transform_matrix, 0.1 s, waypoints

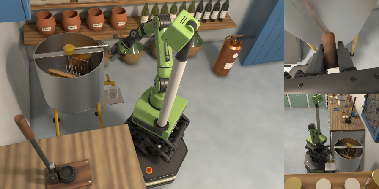R 431 -84 838, 47 47 -74, 71 -71 0, 26. Camera -243 982 2001, 24 -60 -77, -87 -48 11
matrix: 0.526 0.706 0.474 0.431 0.525 -0.708 0.472 -0.084 0.669 0.001 -0.743 0.838; gripper: 0.026

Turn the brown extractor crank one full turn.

matrix: 0.524 0.704 0.479 0.427 0.529 -0.710 0.465 -0.081 0.668 0.009 -0.744 0.839; gripper: 0.023
